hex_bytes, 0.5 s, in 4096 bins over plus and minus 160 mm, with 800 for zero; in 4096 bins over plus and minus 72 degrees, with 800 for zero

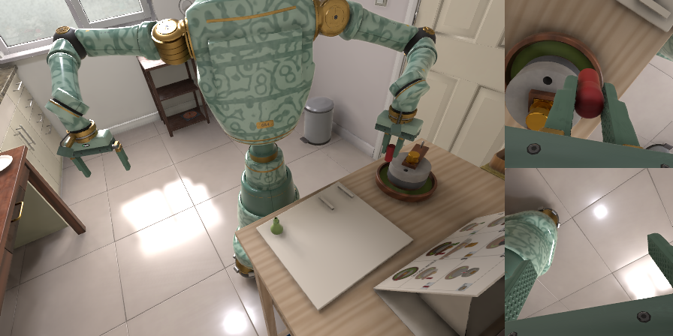R -494 484 604, 0 100 0, -99 0 -13, 110. L 371 562 667, -1 100 0, -72 -1 70, 23. Base. Camera 738, -7 66 75, 99 11 0

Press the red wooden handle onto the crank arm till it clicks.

80080080080080080000026566876A7FC80168CFFF800800800
